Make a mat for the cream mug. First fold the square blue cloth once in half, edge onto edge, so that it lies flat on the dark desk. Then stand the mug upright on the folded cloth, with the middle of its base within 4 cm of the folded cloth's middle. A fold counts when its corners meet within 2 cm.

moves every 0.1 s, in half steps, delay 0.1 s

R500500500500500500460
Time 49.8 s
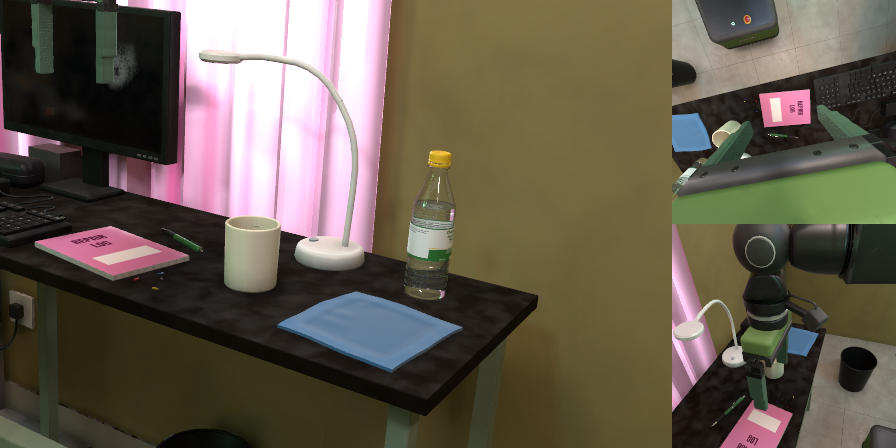C516 R409537536500600500413500549110e404470512

R527500488500500500460
R570500470500502500460
R609500453500504500460
R628500446500504500466
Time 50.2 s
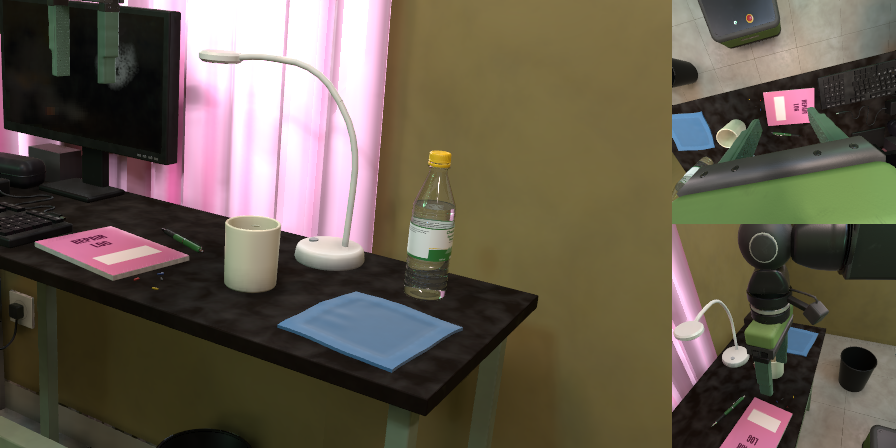C516 R418537532500600500414500550065e411470508

R634500443500504500500
R634500443
R636500441500504498500
R636500441500504498500
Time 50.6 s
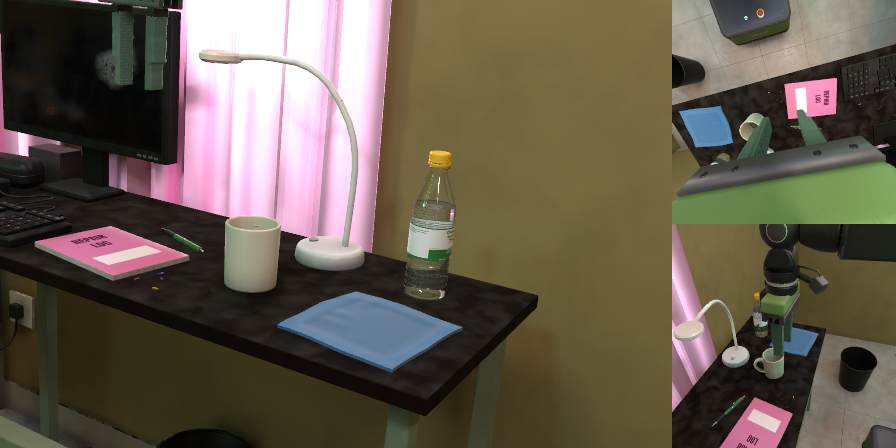C516 R437537524499600500414499552045e425470502

R636500441500504498500
R636500443498504498500
R636500443498504498500
R636500443500504498500
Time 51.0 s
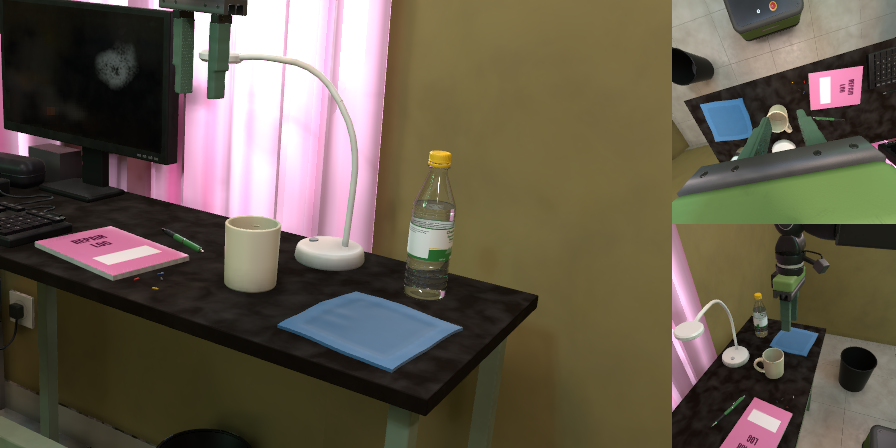C516 R460537515499600500416499554045e444470494

R636500441500504498500
R636500441500504498500
R636500441500504498500
R636500443500504498500
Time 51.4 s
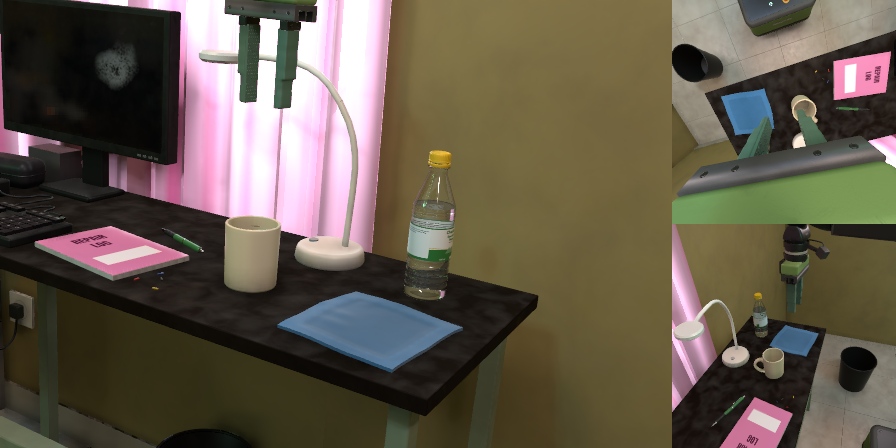C516 R483537505500600500417499556045e464470487

R636500443500504498500
R634500443498506498500
R634500441
R634500441500504500500
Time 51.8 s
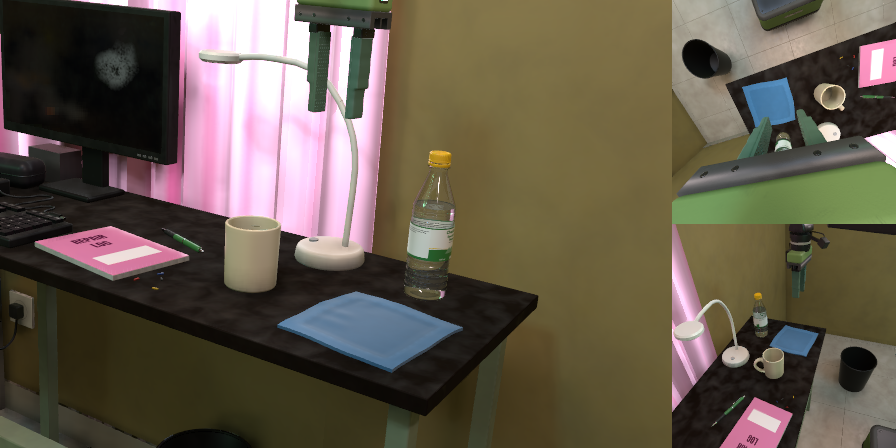C516 R508537495500600500419500558045e489470479

R636500441500504500500
R636500443500504498500
R609500453
R566500471500502498500
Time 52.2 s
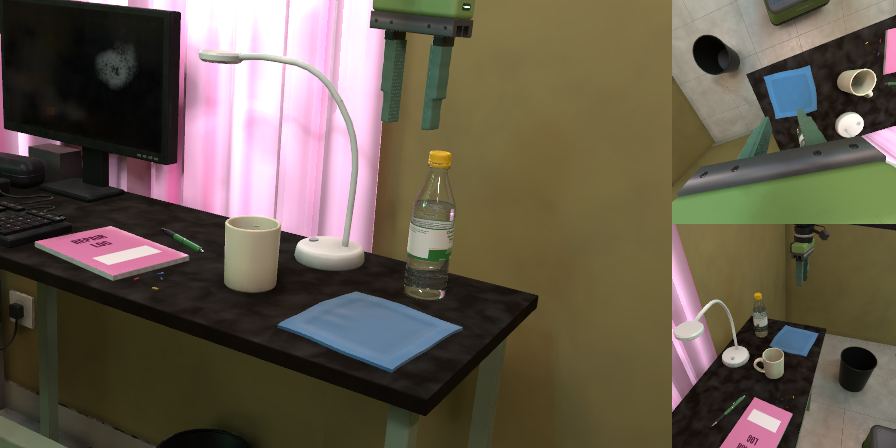C516 R530538486500600500420499560045e509470472

hold
hold
hold
hold
R500502502
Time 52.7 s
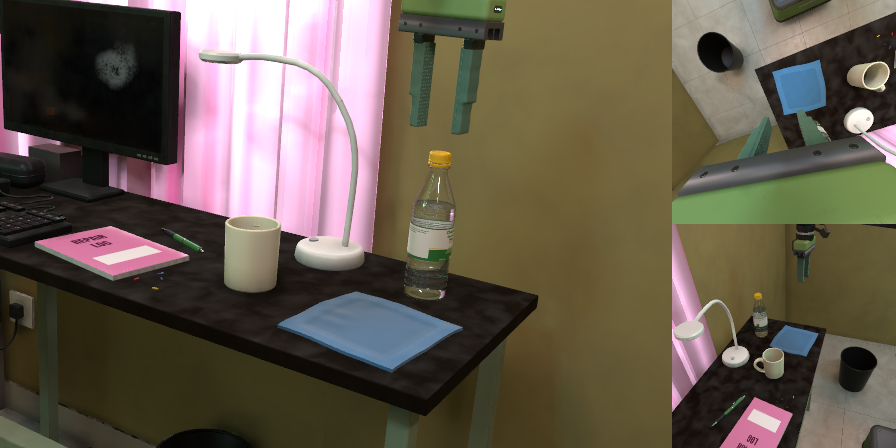C516 R533538484500600500420500560045e512470470

R500510502e500510502
R500520500e500520502
R500532500e500532502
R500544500e500542500
R500556500e500552502
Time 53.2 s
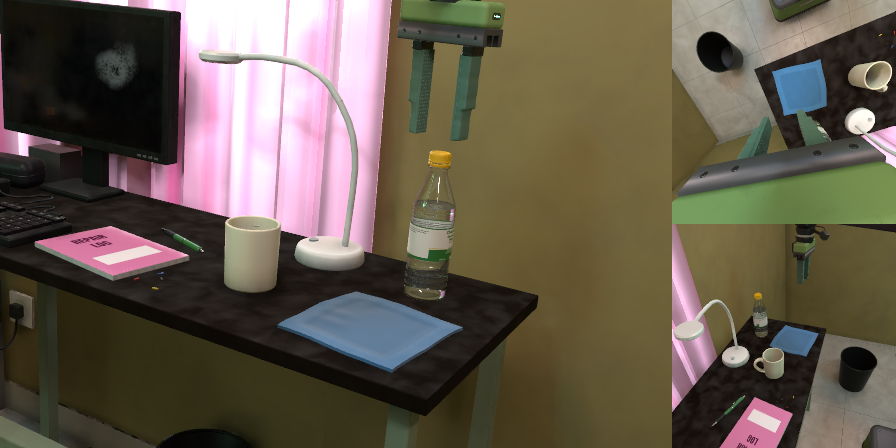C516 R533540484500600500420500560045e512473470

R500566500e500556502
R500570500e500558502
R500570500e500558502
R500572500e500558502
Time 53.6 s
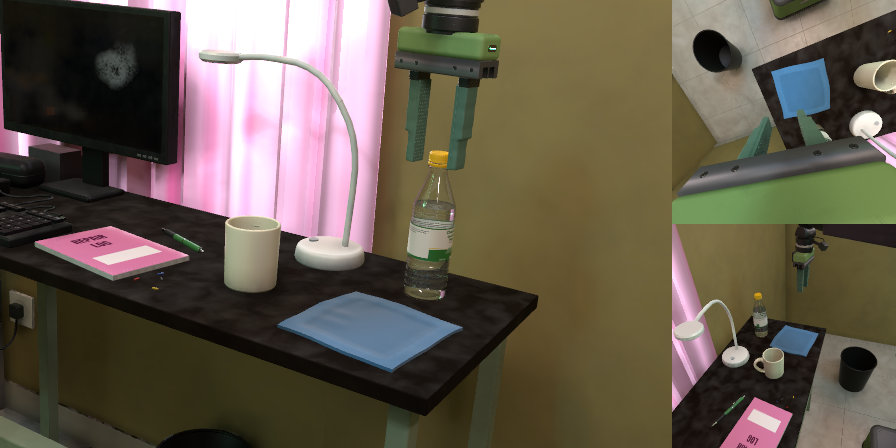C516 R533551484500600500420500560045e512485470

R500570500e500558502
R500570500e500558502
R500574500e500558502
R500572500e500558502
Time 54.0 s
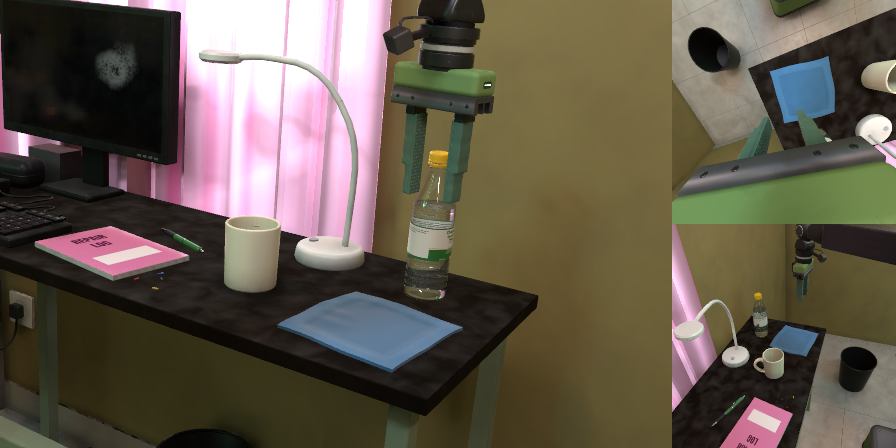C516 R533559484500600500420500560045e512492470

R500572500e500558502
R500572500e500558502
R500572500e500558502
R500570500e500558502
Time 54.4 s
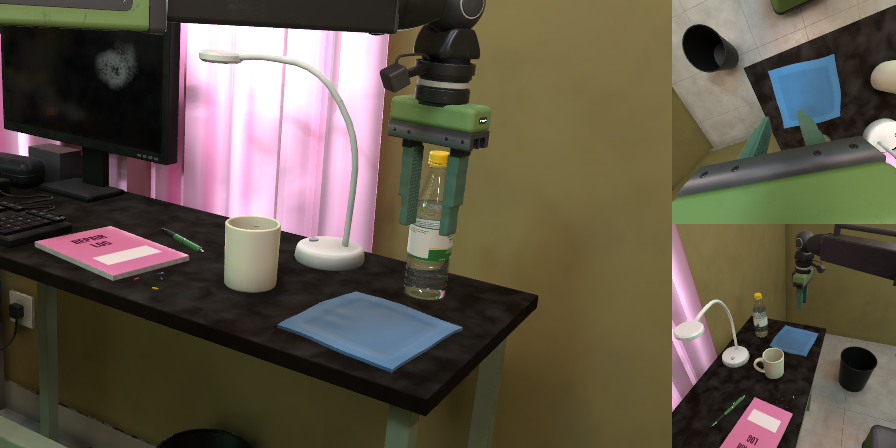C516 R533571484500600500420500560045e512505470

R500572500e500558502
R500572500e500558502
R500572500e500558502
R500570500e500558502
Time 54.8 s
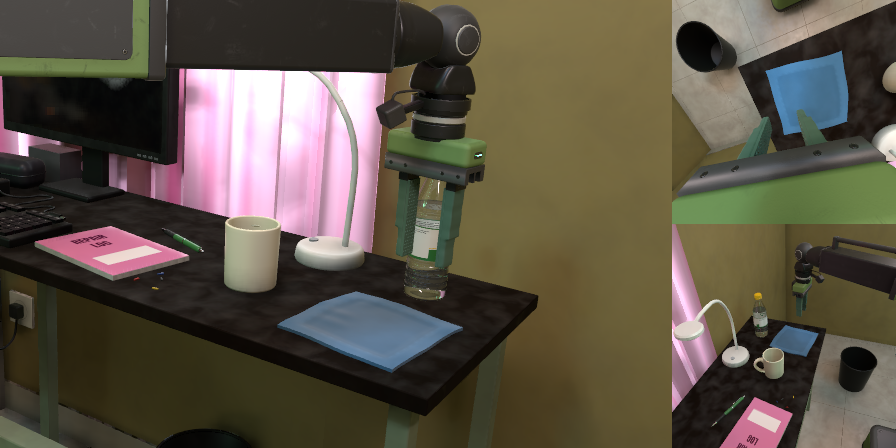C516 R533581484500600500420500560045e512515470

R500572500e500558502
R500572500e500558502
R500570500e500558502
R500564500e500558502
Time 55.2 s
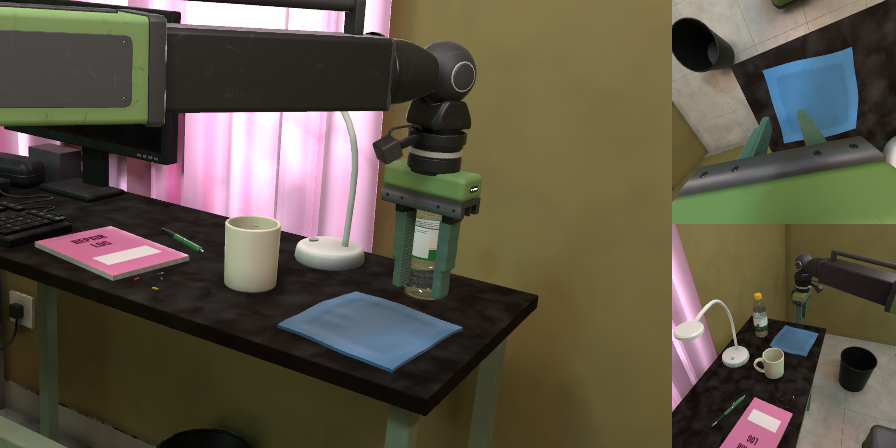C516 R533591484500600500420500560045e512525470

R500552500e500554502
R500538500e500538502
R500522500e500522502
hold
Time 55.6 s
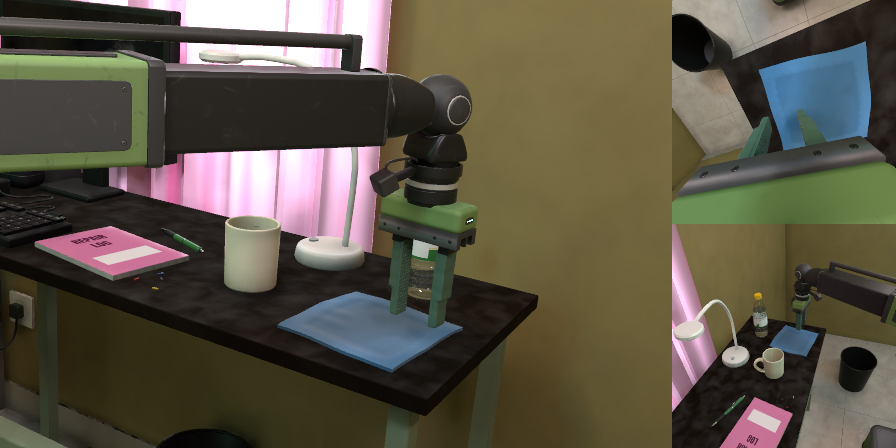C516 R533599484500600500420500560045e512532470

hold
hold
hold
R500506500e500506502
R500520500e500520502
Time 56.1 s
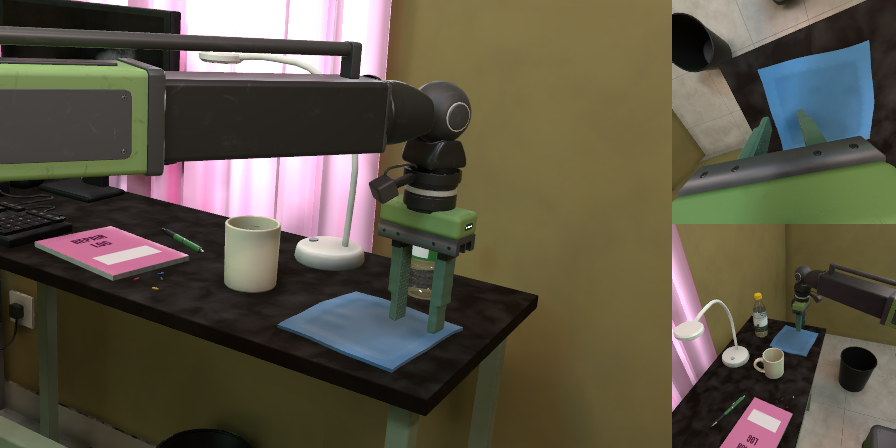C516 R533599484500600500420500560045e512532470

R500534500e500534502
R500540502e500540502
R500530502e500530502
hold
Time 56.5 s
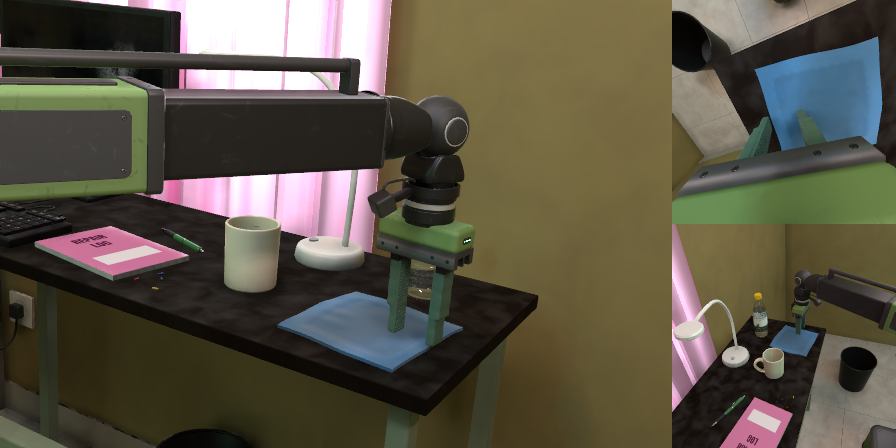C516 R533605484500600500420500560045e512538470

hold
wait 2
R500502500
hold
hold
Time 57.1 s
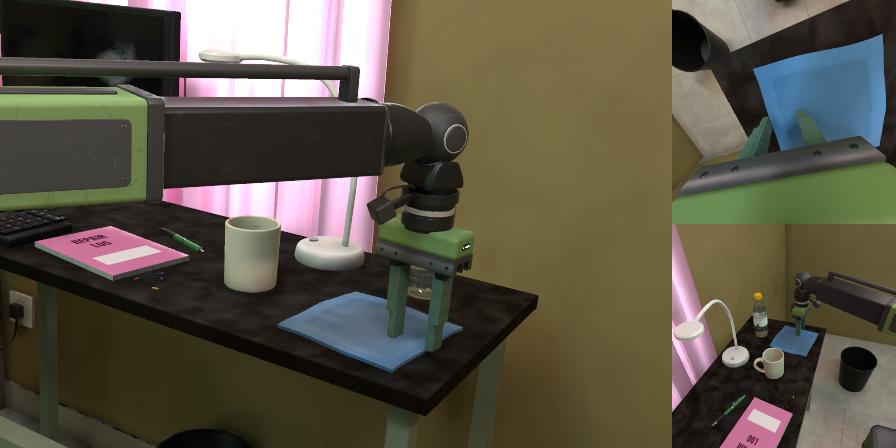C516 R533606484500600500420500560045e512539470

R502502500
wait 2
R500500500500500500490
R500500500500500500490
R500500500500500500490
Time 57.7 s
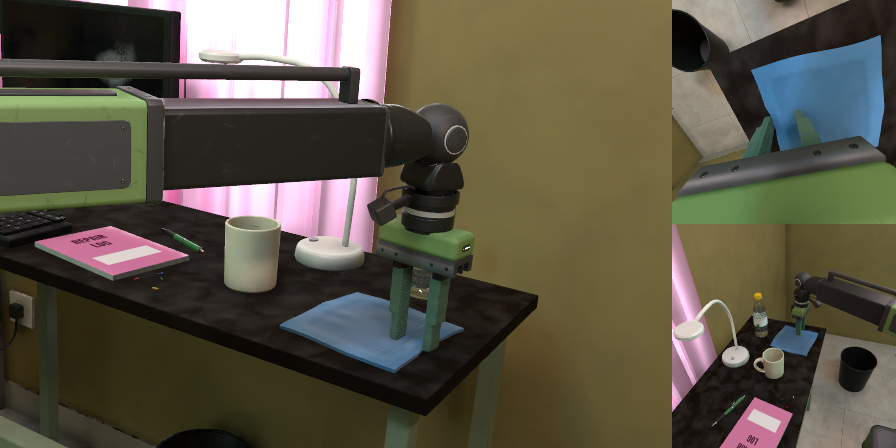C516 R533606484500600500420500560035e512539470

R502502500500500500490
R502502500498500500490
R502502500498500500490
R500500500500500500491
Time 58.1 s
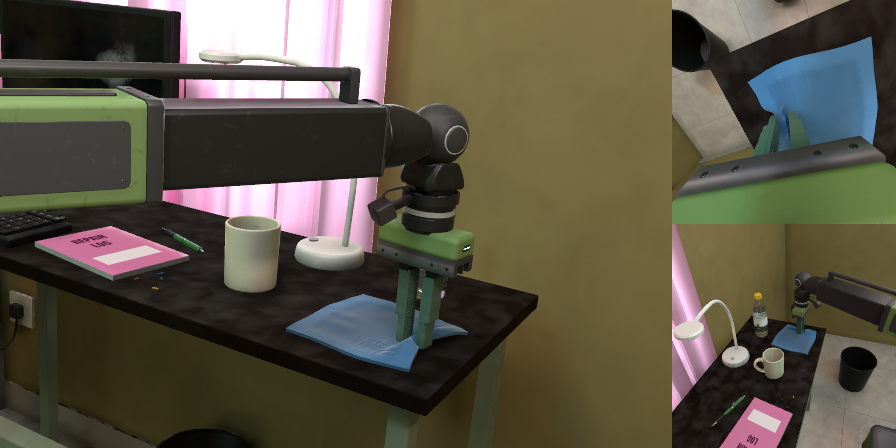C516 R533606484500600500420500560016e512539470

R500500500500500500492
R500500500500500500495
hold
hold
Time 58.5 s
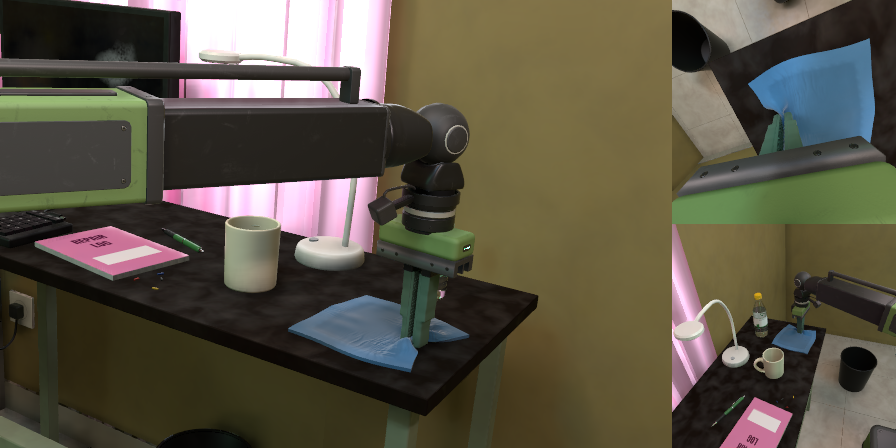C516 R533606484500600500420500560006e512539470

hold
hold
R500502502500500500490
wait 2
R500500502495500492500
R500498502486500481500
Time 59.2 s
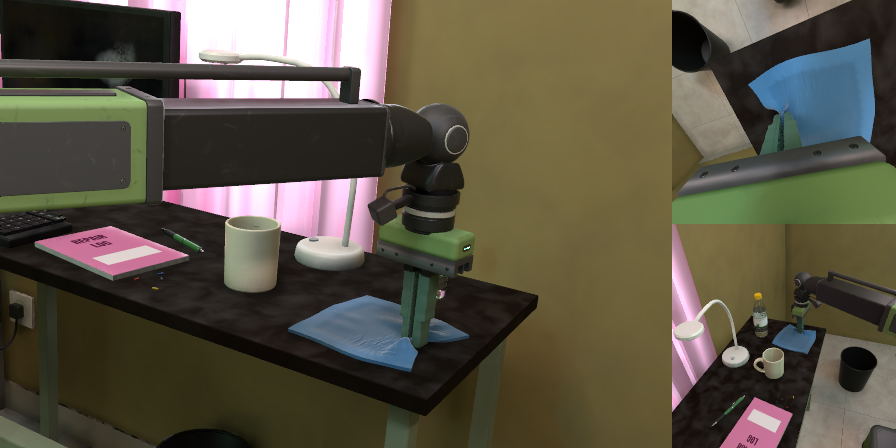C516 R533606484500600500420500560005e512539471

R498492502478498470500
R498484502471498462500
R492476507471500460500
R487470511471500462500
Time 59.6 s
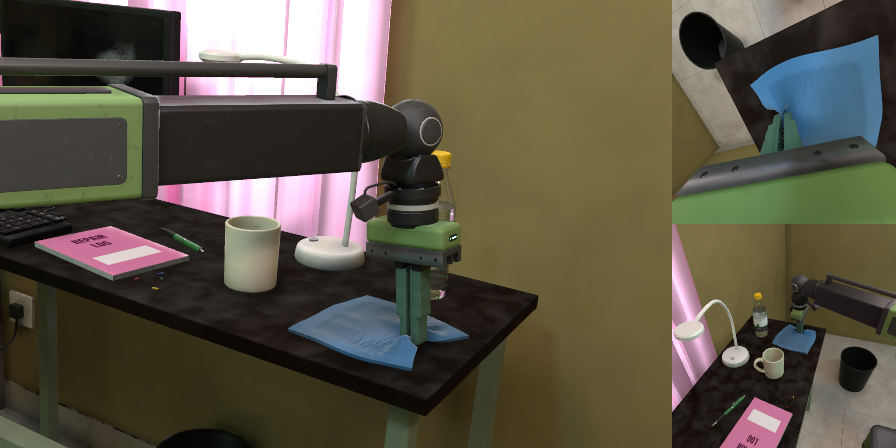C516 R533605484513599490421516559004e504539476

R468470525475500468500
R445474542480500475500
R426480556487500483500
R417486563491500489500
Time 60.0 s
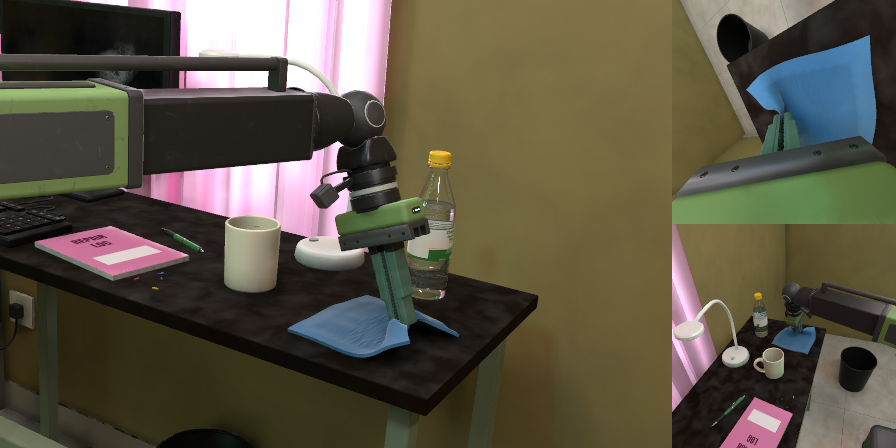C516 R528601488531592476426539555004e489539487

R428492554495500492500
R454496534
hold
R494500504
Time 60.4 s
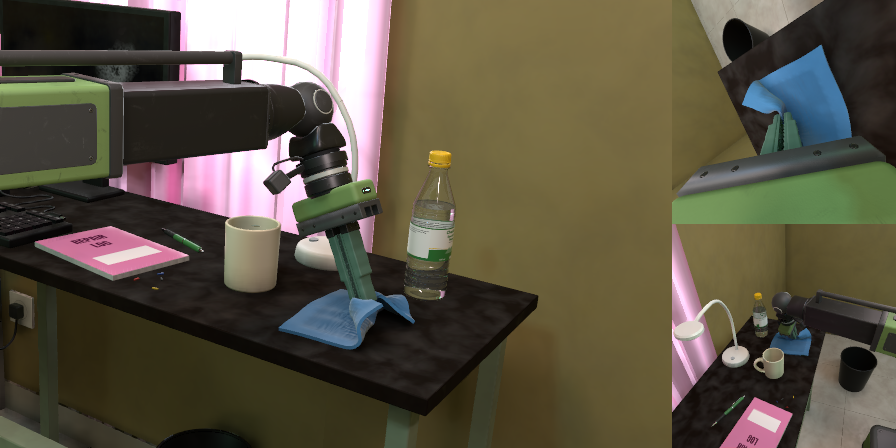C516 R516599496537589473429546553004e475539496

hold
hold
hold
R477500518
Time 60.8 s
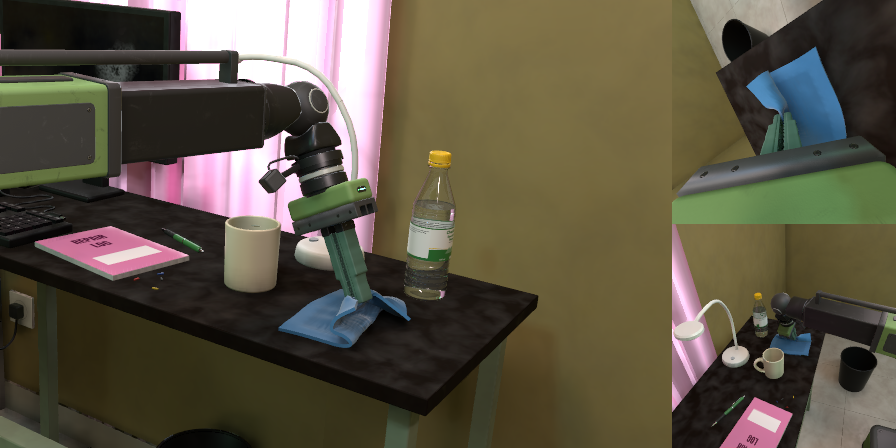C516 R516599497536589473429545553004e475539496

R456500533500498500500
R458500533
R475500518
hold
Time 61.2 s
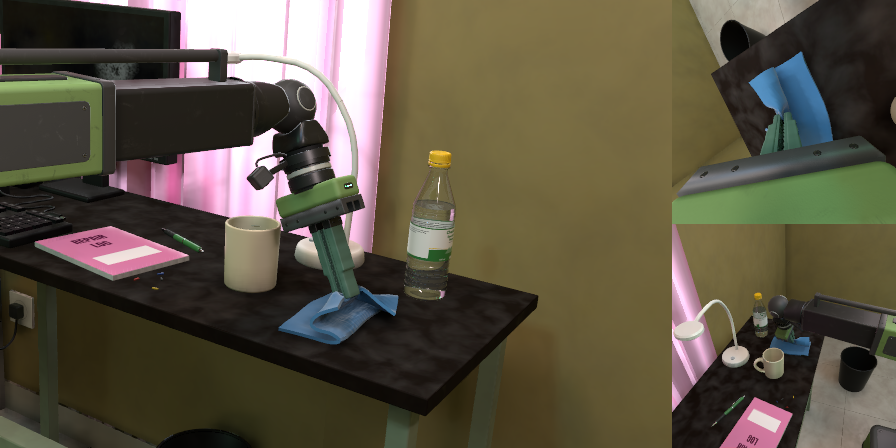C516 R510599501537589473428546553004e470539500

hold
hold
hold
hold
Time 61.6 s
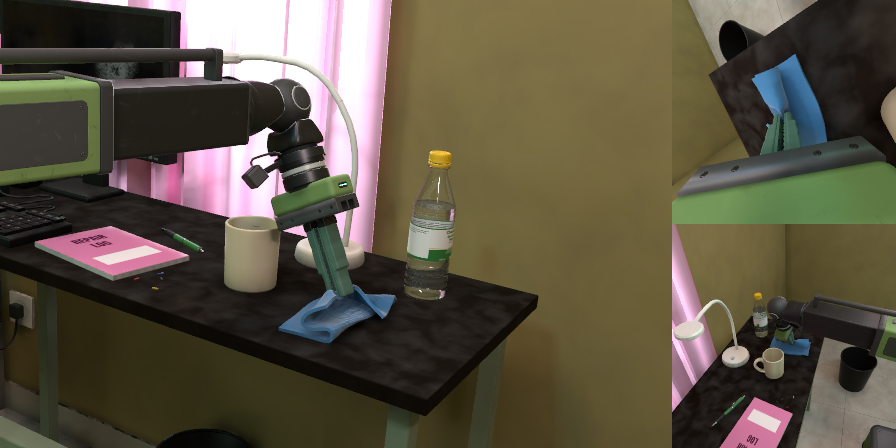C516 R510599501536589473428545553004e469539500

R500496500
R500486500e500488502
R500480500e500480502
R500480500e500482502
hold
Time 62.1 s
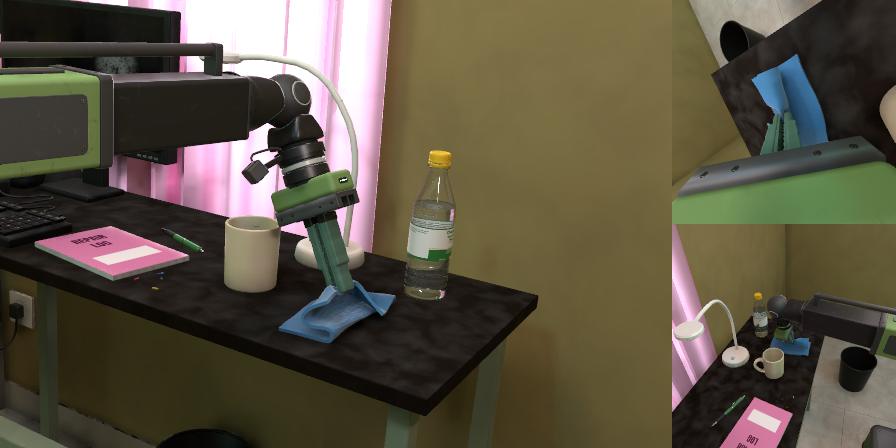C516 R510596501536589473428545553004e469537500

hold
hold
hold
R506500498500490500500
R512500495500480500500
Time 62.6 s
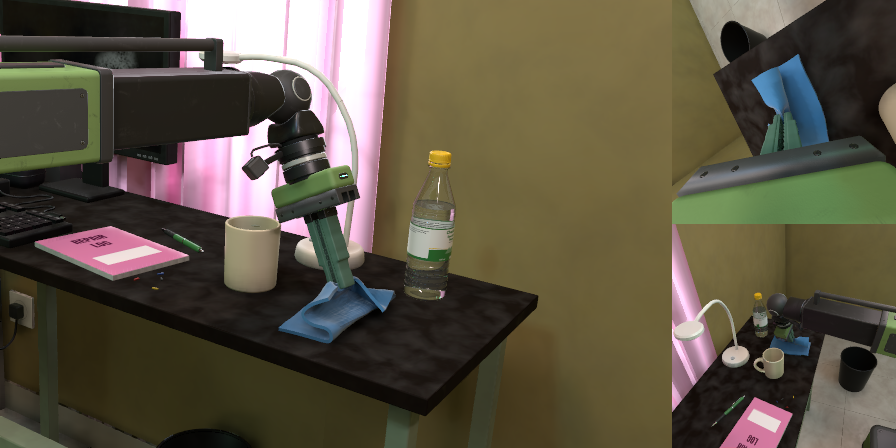C516 R510596501536589473428545553004e469536500

R515500493500472500500
R521500490500472500500
R550500476500478498500
R579500462500488500500
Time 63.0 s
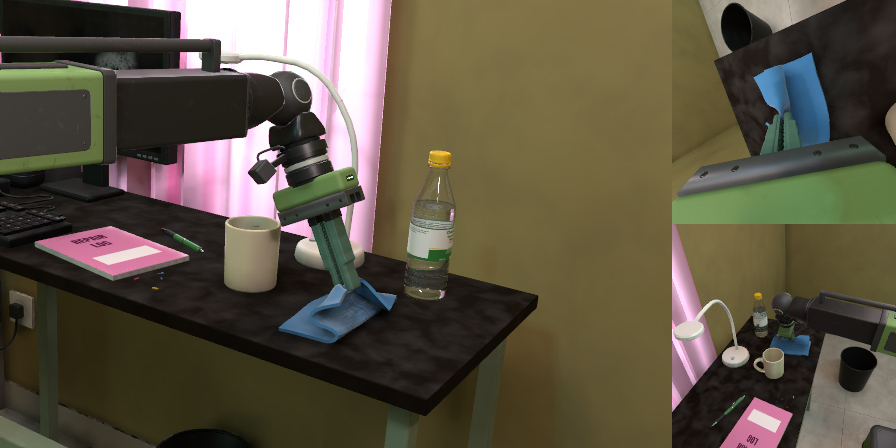C516 R514596500540589479421545541004e471536494

R581510460505496508500
R562520469510498519500
R542526479514500527500
R533528483516500531500
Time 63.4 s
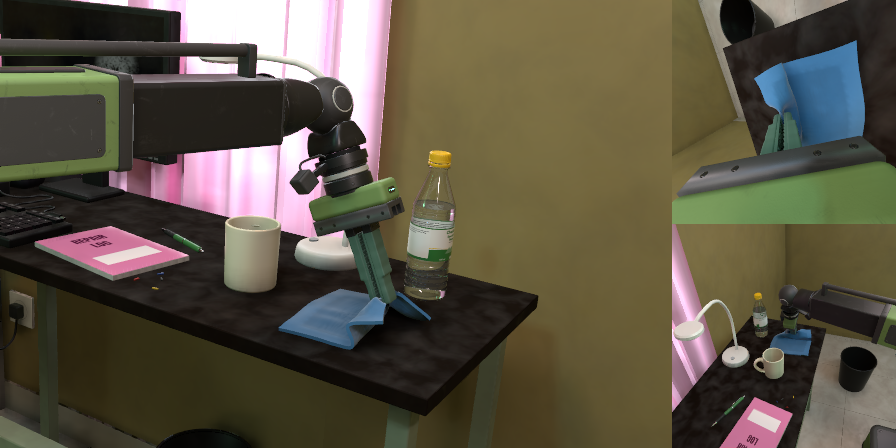C516 R524598494535592483417539541004e481536489

R529526486517500535500
R523522488519500539500
R519518490519500541500
R517512493521500538500
